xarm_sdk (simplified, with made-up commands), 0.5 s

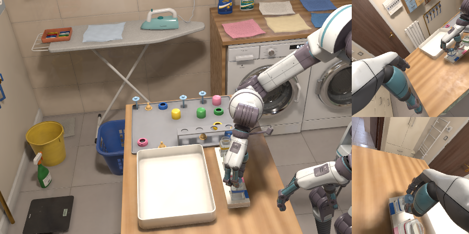R 619 -10 125, -4 2 -100, 85 53 -2, 32, tips 21 31 153, 34 83 155, 9 83 154. L 599 353 352, 1 0 -100, -87 50 0, 119, tips 21 14 152, 30 -130 154, 6 -130 154. Base. Camera 1194 942 1268, -27 -75 -60, -92 38 -6
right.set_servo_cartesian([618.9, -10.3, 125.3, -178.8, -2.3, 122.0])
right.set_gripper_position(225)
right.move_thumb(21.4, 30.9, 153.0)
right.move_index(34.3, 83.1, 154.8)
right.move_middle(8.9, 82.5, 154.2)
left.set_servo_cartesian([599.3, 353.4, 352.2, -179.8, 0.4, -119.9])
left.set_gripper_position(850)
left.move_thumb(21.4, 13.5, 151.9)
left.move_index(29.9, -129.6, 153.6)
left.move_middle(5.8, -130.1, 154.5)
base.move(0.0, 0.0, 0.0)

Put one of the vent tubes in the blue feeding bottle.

right.set_servo_cartesian([618.6, -10.2, 120.6, -178.9, -2.3, 122.0])
right.set_gripper_position(116)
right.move_thumb(21.4, 34.3, 152.6)
right.move_index(33.9, 80.6, 154.3)
right.move_middle(8.8, 80.0, 153.5)
left.set_servo_cartesian([599.3, 353.4, 351.9, -179.8, 0.4, -119.9])
base.move(0.0, 0.1, 0.0)
